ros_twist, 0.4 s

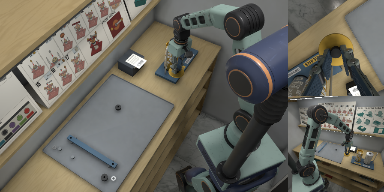R 481 75 213, -1 1 -100, -32 95 1, 23. Base. Camera -323 571 1252, 55 -22 -81, -37 -93 0

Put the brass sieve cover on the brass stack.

twist: {linear: {x: 0.170, y: -0.148, z: 0.084}, angular: {x: -0.01, y: -0.01, z: -0.43}}
gripper: {position: 0.016}
cmd_vel: {linear: {x: 0.000, y: 0.000}, angular: {z: 0.000}}
